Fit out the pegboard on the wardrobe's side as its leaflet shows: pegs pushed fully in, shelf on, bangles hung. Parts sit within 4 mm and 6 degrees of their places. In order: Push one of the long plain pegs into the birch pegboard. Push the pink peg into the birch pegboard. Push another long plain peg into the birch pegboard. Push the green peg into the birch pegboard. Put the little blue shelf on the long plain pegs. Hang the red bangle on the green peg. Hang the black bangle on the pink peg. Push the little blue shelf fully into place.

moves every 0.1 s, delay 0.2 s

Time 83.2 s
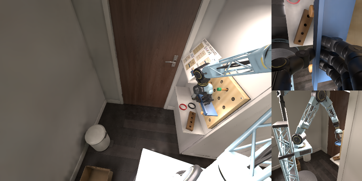C546 R629656373535593495593464488003t500486674i530513677m500513677r470513677e604518286

R503508500501500503500
R500505500500500502500
Rt500519491i500487495
hold
hold
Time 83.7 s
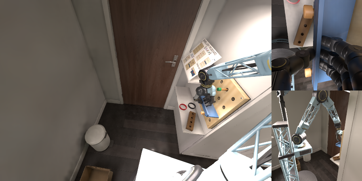C546 R632659372531595495594469488003t500486674i530512677m500513677r470513677e607519286

Rt500510496i500494498m500494498r500494498
Rt500501500i500501500m500500501r500499500
Rt500499500m500501500r500501500
Ri500501500
Rt500499499m500501499r500501499
Ri500501499
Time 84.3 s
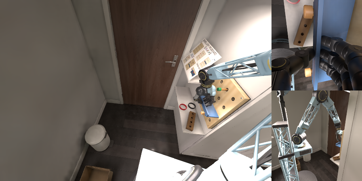C546 R632658372531595495594469488008t500483674i530514678m500515677r470515677e607519286

Rt500495500i500506500m500505500r500505500
Rt500489501i500510500m500510500r500509501
Rt500487501i500511501m500511501r500510501
Rt500491501r500508501
hold
R500499500i500503500m500503500r500503500
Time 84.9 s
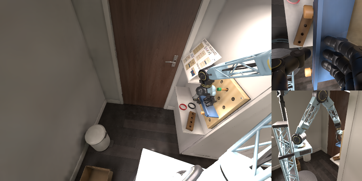C546 R632658372531595495594468488031t500472675i530526678m500526678r470526678e607519286

R500498500500500499500t500495500i500505500m500505500r500505500
R499496500500500498500t500492500i500508500m500508500r500508500
R498494500499500496500t500489500i500511500m500510500r500510500
R496491500499500494500t500488500i500512500m500511500r500511500
R488486501499500492500t500488500i500512500m500512500r500512500
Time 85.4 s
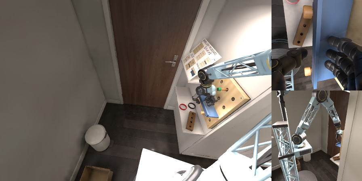C546 R631656372535594495593465488049t500463675i530535678m500535678r470535678e605518286

R478484503499500490500t500488500i500511500m500512500r500512500
R465492507501502491500t500487500i500511500m500512500r500512500
R459505513504504494500t500488500i500511500m500511500r500511500
R464520518509507494500m500508500
R471531521513510493500
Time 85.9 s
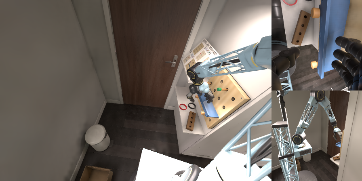C546 R616654376547588497586453483083t500446675i530552678m500552678r470552678e595516291

R479539524516511493500r500502500
R486542526517511493500
R494546526517511492500
R502550527517511492500
R509552527517512492500
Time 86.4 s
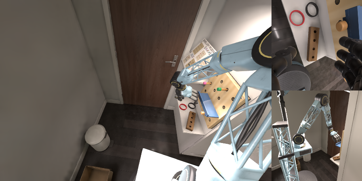C546 R608675390559580509573451452089t500443675i530555678m500555678r470555678e592527313

R515552527518512491500
R518551526518512491500
R519549525518512491500
R522547523518512491500e500554543
R524546522518511491500e502557539
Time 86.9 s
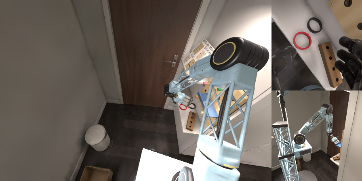C546 R616699402572568516554460426089t500443675i530555678m500555678r470555678e590551339

R525545518516510492500
R520538511510506495500
R514527505
R508513501
hold
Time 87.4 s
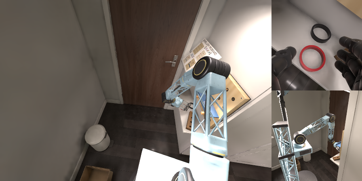C546 R626719410581556518539472412089t500443675i530555678m500555678r470555678e591575354

hold
hold
hold
R504507502
R507513505
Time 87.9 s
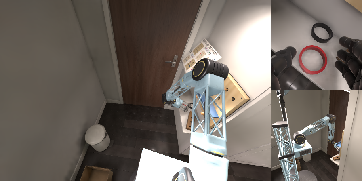C546 R627721411581556518539472412089t500443675i530555678m500555678r470555678e591576354

R506515504
R502511501
R500505500
R500504499t500498501
hold
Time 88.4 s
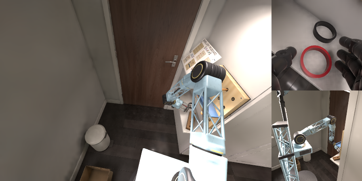C546 R629725412581556519539473412088t500444675i530555678m500555678r470555678e592581357

Rt500497501
Rt500501500i500490500m500489500r500490500
Rt500503500i500487501m500487500r500487501
Rt500522500i500488501m500489500r500487501
Ri500488500r500488500
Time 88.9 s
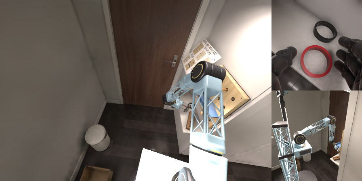C546 R628726412581556519539474412077t500445676i530546679m500545678r470546679e592581356

Ri500488500r500488500
Rt500514499i500488500r500486499
Rt500511499i500489500r500483498
Ri500491500
hold
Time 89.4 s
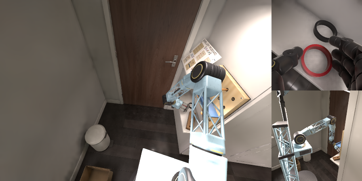C546 R628726412581556519539473412061t500458677i530530679m500543678r470547680e592581356

hold
hold
R498490499
R496477498499499500500
R492466496496496498500
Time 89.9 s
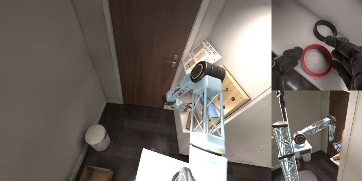C546 R628725412581556518539473412061t500458677i530525679m500543678r470547680e592580356

R488464493491492496500
R485465491485487494500
R484465487481483493500
R485464485479481492500
R486462484479480492500
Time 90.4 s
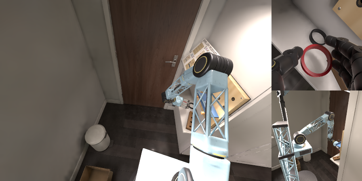C546 R622707408581554523552453428061t500458677i530525679m500543678r470547680e586563349

R487461483479480492500
R487460483479481491500
R488459482479481491500
R489457481478481492500
R490455480478481492500
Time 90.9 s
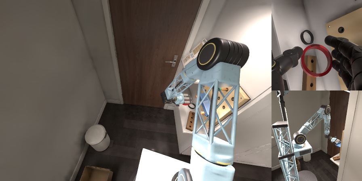C546 R615686399579552533560425474061t500458677i530525679m500543678r470547680e578543335

R491454480479481492500
R492455480480481492500
R494455480480482492500
R495457481479482492500
R496458482479482493500
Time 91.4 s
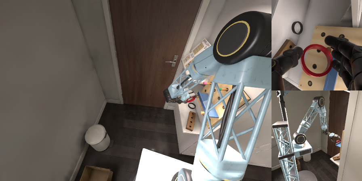C546 R610660388574554541545416530061t500458677i530525679m500543678r470547680e571521310

R498460482480482493500
R499461482481482493500
R500464484481483493500
R501467485482484493500
R502470487483484493500
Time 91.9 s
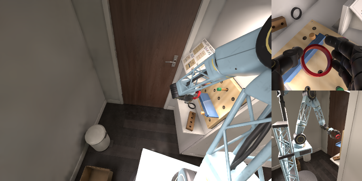C546 R609641379568559544521427566061t500458677i530525679m500543678r470547680e565507280

R503472488484484494500
R503473488484485494500
R510475489485487495500
R524480492487489495500
R535486495491492496500
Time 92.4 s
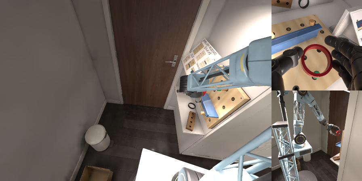C546 R612625372562565544489451587061t500458677i530525679m500543678r470547680e561503258

R535494498495496498500
R526498500
R512499501500500500500
R503499500
hold
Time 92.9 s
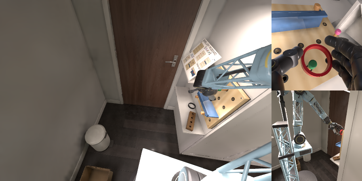C546 R625623372562566543483457589061t500458677i530525679m500543678r470547680e561503256

hold
R511500498500500498500
R523500495499500497500
R531501495
R532501496
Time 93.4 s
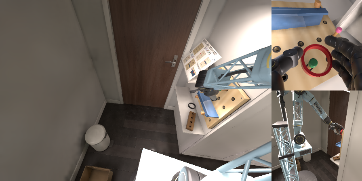C546 R631623370563565543482458589061t500458677i530525679m500543678r470547680e562503256

R525506496
R516511497
R508514499
R502513500
R500509499
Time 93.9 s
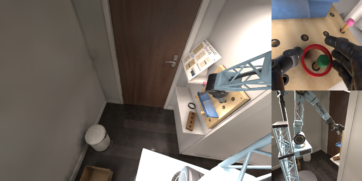C546 R641628369563565543482459589061t500458677i530525679m500543678r470547680e566503261

hold
hold
hold
Rt500488500r500512500
Rt500477499r500517500
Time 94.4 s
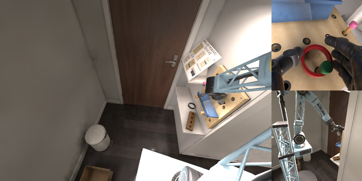C546 R641629369564564543482458589061t500458677i530525679m500543678r470547680e566503262

Rt500475499
Rt500487498i500500499r500512498
Rt500502499r500502498
Rt500509500r500498499
Rt500509500
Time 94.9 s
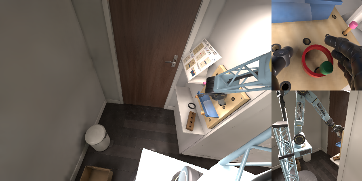C546 R641629369563564543482458589081t500438676i530524678m500543678r470564679e566503262

Rr500498500
hold
hold
hold
hold
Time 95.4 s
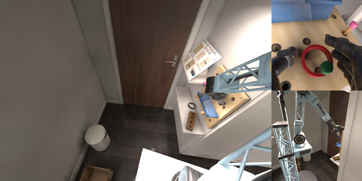C546 R641629369563564543482458589073t500447676i530524678m500543678r470561679e566503262

hold
hold
R491495498i500524501m500508500r500489500
R480490495t500497500i500525501m500511500r500493500
R469486493t500496500i500525500m500511500r500496500
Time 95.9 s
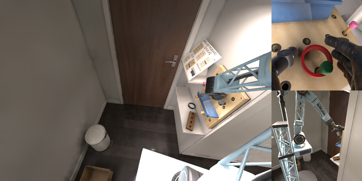C546 R638628368563564543482458589076t500447676i530535679m500546678r470556679e565503261

R465488495501501500500i500515499m500507500
R472498501505506501500
R481509507510511501500
R488517511512513501500
R491519513514514500500
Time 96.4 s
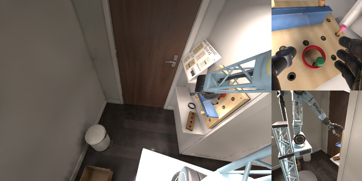C546 R625626368566562542490451587088t500443676i530555678m500555678r470555679e562503257

R494521513516515500500
R495524516517515501500
R495527518518517501500
R494529518519518501500e514521562
R493531520519518500500e513525563
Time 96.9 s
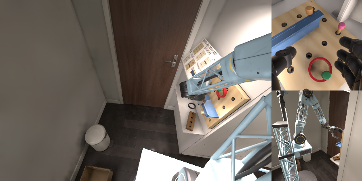C546 R622637376577551539514428568089t500443676i530555678m500555678r470555679e567508281

R494530519518518500500e509528562
R494531520518518500500
R493532521519518501500
R494534522520518501500
R494535523520518500500
